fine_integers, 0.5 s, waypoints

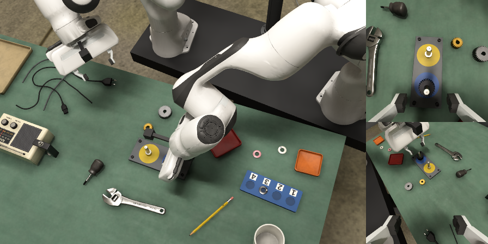R 442 -338 234, 27 59 -77, 84 -53 -11, 80. L 544 -51 97, 8 -49 -87, -99 -16 0, 61. Camera 856 296 1158, -35 -30 -89, -47 88 -11
44207,-33829,23388,-23148,-12100,-7520,8000,54389,-5147,9657,20926,-17806,5560,6087

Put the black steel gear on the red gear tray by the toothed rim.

44200,-33811,23394,-23149,-12102,-7520,8000,54562,-5624,5592,20913,-17793,5602,6087
